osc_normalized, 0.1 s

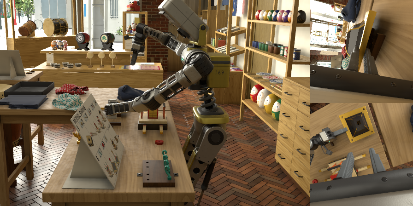R 380 -280 329, 26 -5 -97, -17 -98 0, 36. L 493 -210 62, 0 -97 -23, 0 23 -97, 12. Base. Camera 331 1933 640, -4 -97 -24, -100 3 2

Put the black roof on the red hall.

[0.000, 0.000, 0.000, 0.000, 0.000, 0.000, 0.35, -0.001, 0.005, 0.022, -0.031, -0.006, 0.000, 1.00, 0.000, 0.000, 0.000]
